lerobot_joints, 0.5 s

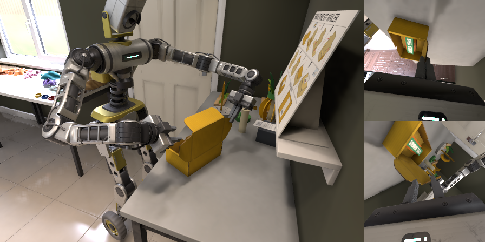R joints 38 43 -25 83 111 -82 -31, 494 -183 1031, 7 90 -44, -78 32 54, 32. L joints 78 20 -73 40 111 -87 -85, 580 109 994, -15 -60 -79, 98 -21 -2, 2. Torso joints 467. Base. Camera 855 -672 1407, -50 73 -47, 82 57 2
{"right_j1.pos": 38.4, "right_j2.pos": 43.0, "right_j3.pos": -24.6, "right_j4.pos": 83.3, "right_j5.pos": 110.6, "right_j6.pos": -81.6, "right_j7.pos": -30.8, "right_grip.pos": 29, "left_j1.pos": 78.0, "left_j2.pos": 19.8, "left_j3.pos": -73.0, "left_j4.pos": 39.6, "left_j5.pos": 111.1, "left_j6.pos": -86.8, "left_j7.pos": -85.1, "left_grip.pos": 2, "t1.pos": 466.5, "forward.pos": 0.0, "left.pos": 0.0, "turn_left.pos": 0.0}

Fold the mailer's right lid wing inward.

{"right_j1.pos": 51.0, "right_j2.pos": 43.9, "right_j3.pos": -34.3, "right_j4.pos": 86.9, "right_j5.pos": 90.0, "right_j6.pos": -88.2, "right_j7.pos": -48.1, "right_grip.pos": 29, "left_j1.pos": 78.1, "left_j2.pos": 19.8, "left_j3.pos": -73.0, "left_j4.pos": 39.6, "left_j5.pos": 111.0, "left_j6.pos": -86.9, "left_j7.pos": -85.0, "left_grip.pos": 0, "t1.pos": 466.6, "forward.pos": 0.0, "left.pos": 0.0, "turn_left.pos": 0.0}
